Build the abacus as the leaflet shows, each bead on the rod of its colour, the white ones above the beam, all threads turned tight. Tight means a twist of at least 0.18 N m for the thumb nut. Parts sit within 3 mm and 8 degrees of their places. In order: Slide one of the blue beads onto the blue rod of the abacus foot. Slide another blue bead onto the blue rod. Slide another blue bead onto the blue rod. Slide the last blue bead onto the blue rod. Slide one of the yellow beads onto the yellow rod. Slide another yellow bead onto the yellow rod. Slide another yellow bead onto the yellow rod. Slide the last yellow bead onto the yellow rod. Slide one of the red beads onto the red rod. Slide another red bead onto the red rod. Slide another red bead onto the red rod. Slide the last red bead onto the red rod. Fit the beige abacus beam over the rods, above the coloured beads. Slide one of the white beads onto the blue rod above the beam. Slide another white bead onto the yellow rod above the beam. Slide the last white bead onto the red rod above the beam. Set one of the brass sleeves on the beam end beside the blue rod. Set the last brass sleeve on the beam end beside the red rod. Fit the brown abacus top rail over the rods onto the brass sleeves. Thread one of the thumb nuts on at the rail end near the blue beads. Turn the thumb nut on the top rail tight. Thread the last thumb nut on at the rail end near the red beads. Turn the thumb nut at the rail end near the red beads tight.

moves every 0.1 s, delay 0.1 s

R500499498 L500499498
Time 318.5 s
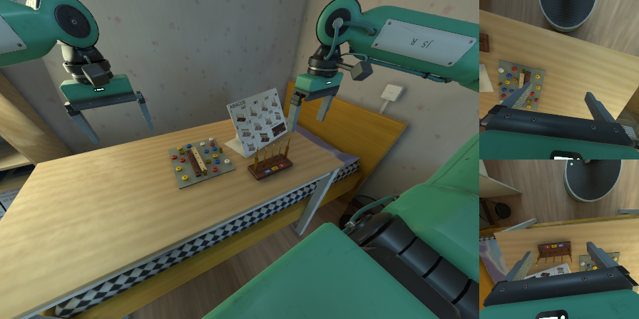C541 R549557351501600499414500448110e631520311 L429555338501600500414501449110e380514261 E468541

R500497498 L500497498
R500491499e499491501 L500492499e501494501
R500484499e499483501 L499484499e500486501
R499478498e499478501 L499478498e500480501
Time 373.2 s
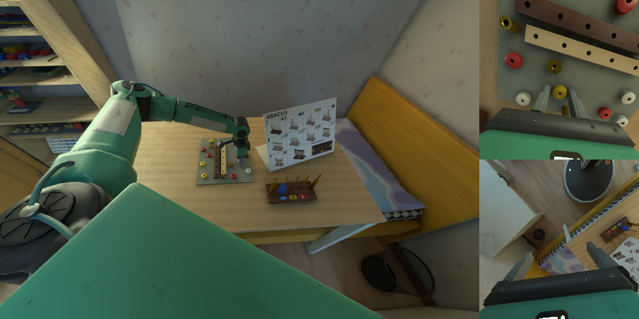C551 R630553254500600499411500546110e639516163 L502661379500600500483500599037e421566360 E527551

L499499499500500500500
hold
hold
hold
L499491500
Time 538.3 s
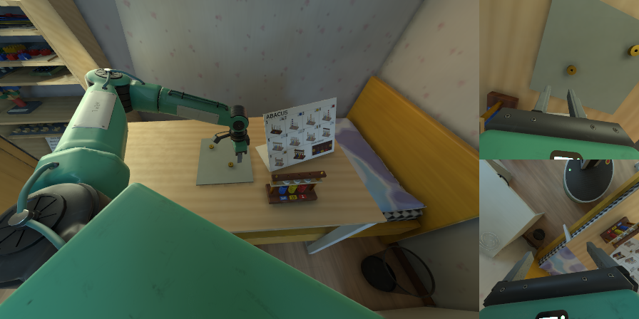C551 R630553254500600499411500546110e639516163 L499643368500600499477501597034e411558357 E527551

L484519508501499500500
L490511505
L494505502
hold
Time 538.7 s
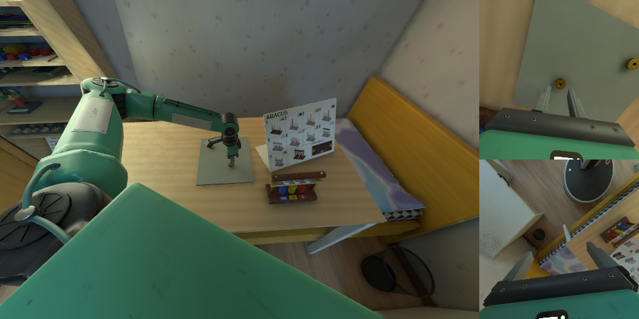C551 R630553254500600499411500546110e639516163 L491653372500600500475500597034e407562355 E527551

hold
hold
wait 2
L501499499
hold
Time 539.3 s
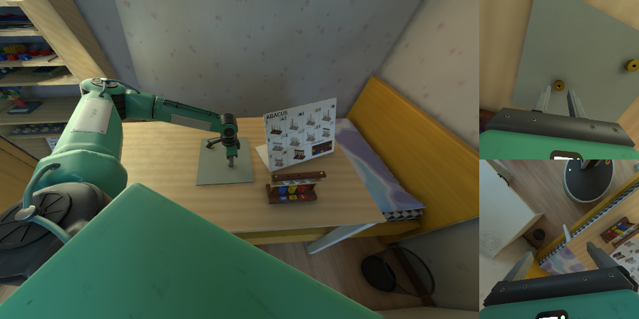C551 R630553254500600499411500546110e639516163 L491653372500600500475500597034e407562355 E527551

hold
hold
L499505499
L499510499
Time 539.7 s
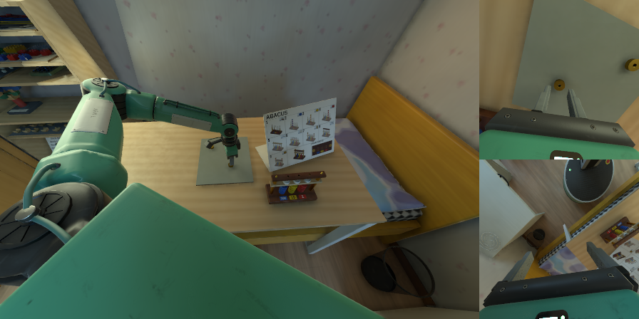C551 R630553254500600499411500546110e639516163 L491653372500600500475500597034e407562355 E527551

L499514500
L499515500
L499513499
L500508499
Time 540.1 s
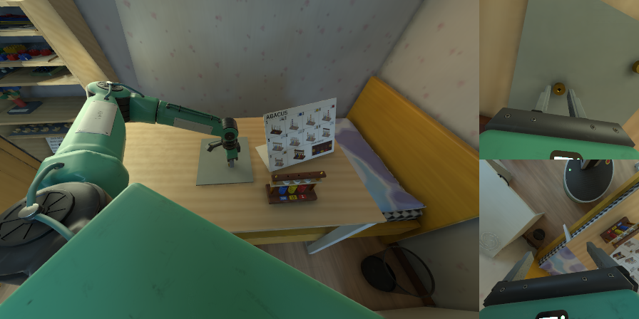C551 R630553254500600499411500546110e639516163 L491659372500600500475500597034e408565356 E527551

L500504499
hold
hold
L499500500500500500466
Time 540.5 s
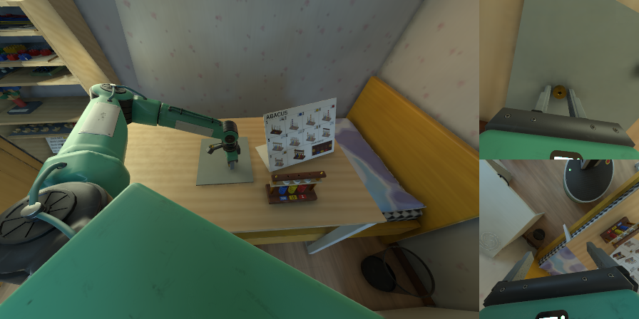C551 R630553254500600499411500546110e639516163 L491661372500600500475500597034e409566356 E527551

hold
L499499499
hold
hold
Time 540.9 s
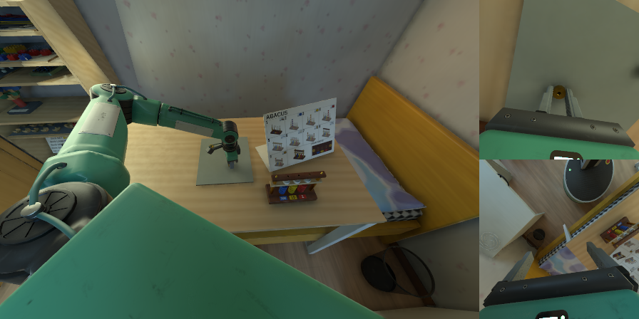C551 R630553254500600499411500546110e639516163 L491662372500600500475500597025e409566356 E527551

hold
L500491500e500493501
L500480499e498490500
L503466496e498485500
L508456491500501500500
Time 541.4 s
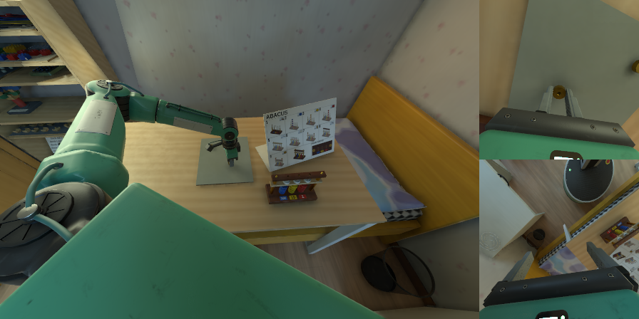C551 R630553254500600499411500546110e639517163 L491656372500600500475500597025e408564355 E527551

L517455484500503500500
L526459477500504500500
L531464473500504500500
L533468470499504500500e528484510
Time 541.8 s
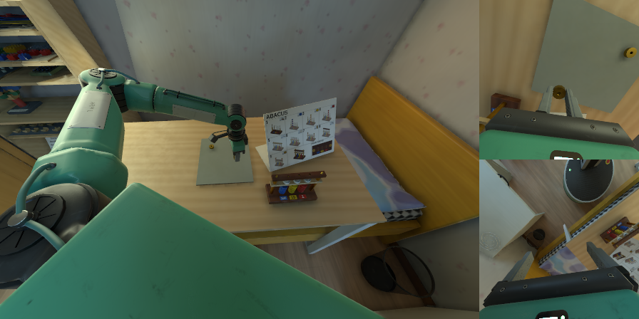C551 R630553254500600499411500546110e639516163 L500637364500600500480500598025e410557357 E527551

L534471469499504500500
L536472468500504500500
L537475467500504500500
L537478467500505500500
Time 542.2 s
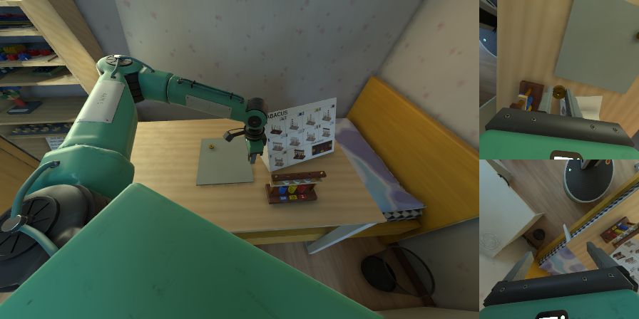C551 R630553254500600499411500546110e639516163 L516625350500600500486500599025e424551361 E527551

L536483468500504500500e542492506
L534489469500503499500e544492503
L528498474500502499500
L520506480
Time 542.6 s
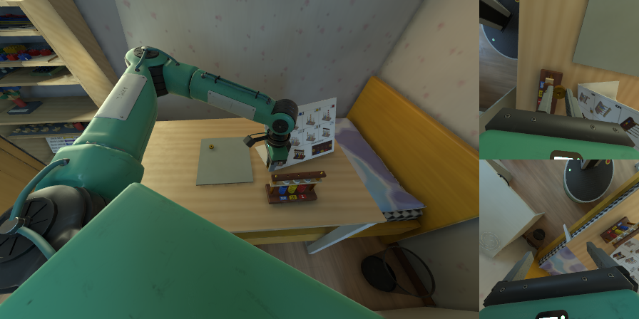C551 R630553254500600499411500546110e639516163 L531619337500600500491500600025e442547363 E527551

L511509488
L505508495500501500500
L501504498
hold
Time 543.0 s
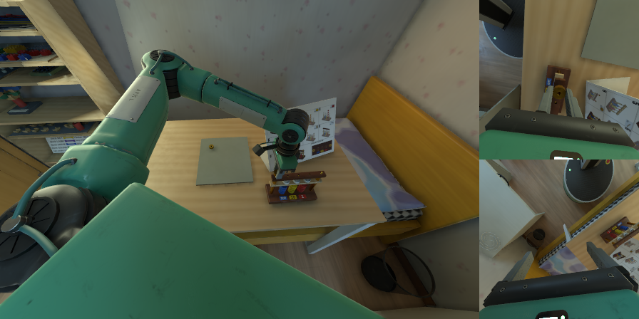C551 R630553254500600499411500546110e639516163 L536622332499600500493500600025e451549363 E527551

hold
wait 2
L497500500
hold
hold
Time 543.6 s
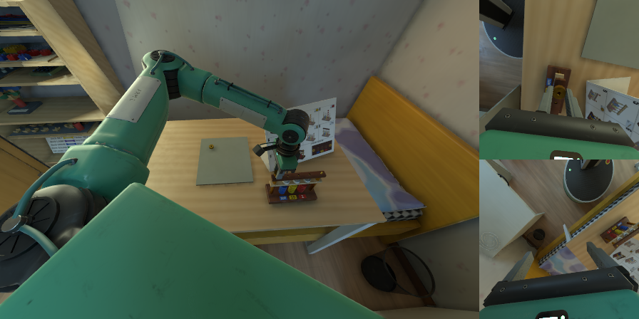C551 R630553254500600499411500546110e639516163 L536622332499600500493500600025e451549363 E527551

hold
hold
L499501499
L498503500500496499500
L498503500500488499500
